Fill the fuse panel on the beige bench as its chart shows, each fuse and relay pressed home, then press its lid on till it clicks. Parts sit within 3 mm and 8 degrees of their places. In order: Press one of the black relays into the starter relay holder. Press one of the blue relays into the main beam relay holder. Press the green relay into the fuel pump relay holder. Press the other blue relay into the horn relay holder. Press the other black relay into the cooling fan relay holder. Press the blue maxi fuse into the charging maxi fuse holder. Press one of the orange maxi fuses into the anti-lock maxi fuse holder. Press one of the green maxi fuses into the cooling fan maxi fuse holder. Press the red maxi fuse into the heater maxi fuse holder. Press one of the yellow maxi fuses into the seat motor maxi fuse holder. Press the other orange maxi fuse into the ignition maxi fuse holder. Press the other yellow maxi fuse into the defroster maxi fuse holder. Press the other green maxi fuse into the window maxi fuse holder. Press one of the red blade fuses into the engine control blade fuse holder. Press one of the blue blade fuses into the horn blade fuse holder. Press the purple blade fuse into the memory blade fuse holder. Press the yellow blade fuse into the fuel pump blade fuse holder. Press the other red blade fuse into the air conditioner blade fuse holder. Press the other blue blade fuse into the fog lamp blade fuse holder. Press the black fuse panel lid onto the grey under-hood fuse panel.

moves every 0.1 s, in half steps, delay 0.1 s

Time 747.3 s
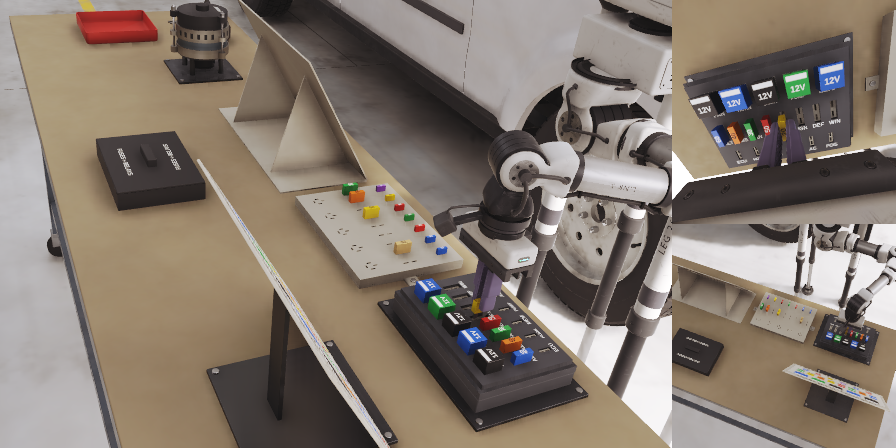C532 R567659460501600500459500591008e657611471

R500522500
R500524500e499522497
R500526500e499522497
Re503512499
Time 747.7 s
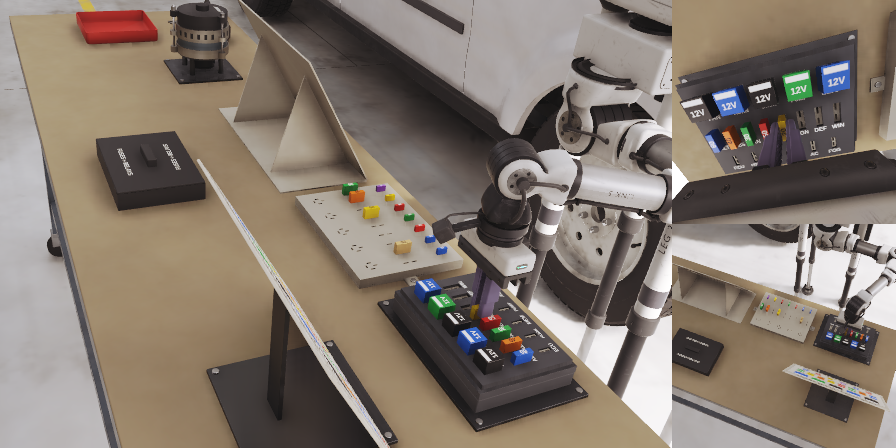C532 R567663460500600499459501591008e657614471

hold
hold
R498508499
R498502499502500501510
R500500500502500501506
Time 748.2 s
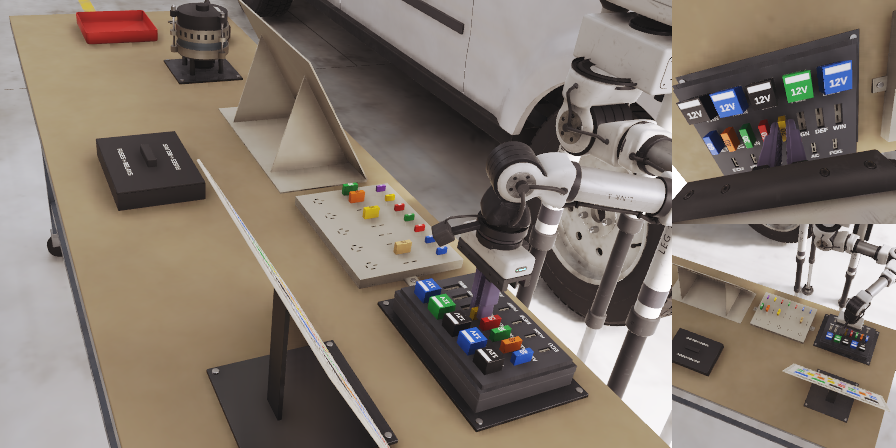C532 R567663460500600500459500591008e657614471

R500500500500500500500
hold
hold
hold
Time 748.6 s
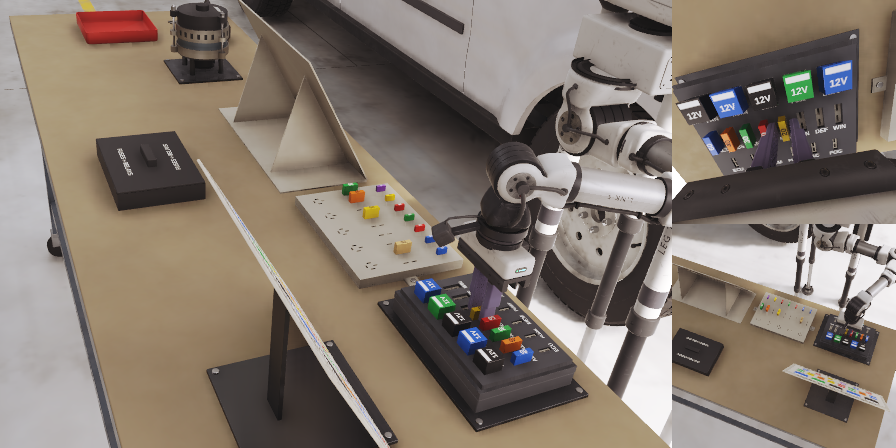C532 R567663460500600500459500591014e657614471

hold
hold
R499480502
R495462509
R482468538
